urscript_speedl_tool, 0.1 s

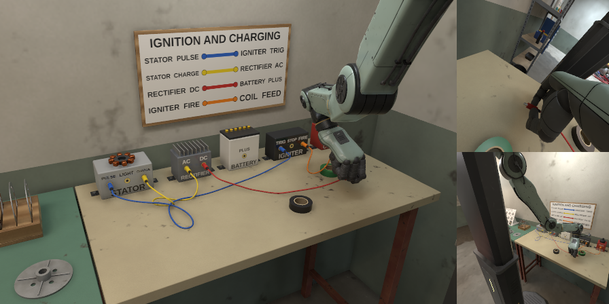R 351 534 960, 10 99 4, 47 -1 -88, 0, tips 21 43 127, 25 66 130, 8 53 77, -13 51 67. Base. Camera 562, 0 42 91, 100 -1 0

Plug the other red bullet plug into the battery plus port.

speedl(in_tool([-0.050, -0.060, -0.090, 0.37, 0.09, -0.40]), a=5)
rq_move(255)
set_thumb([0.000, 0.000, 0.000])
set_index([0.000, 0.000, 0.000])
set_middle([0.000, 0.000, 0.000])
set_ring([0.000, 0.000, 0.000])
set_base([0.000, 0.000, 0.00])
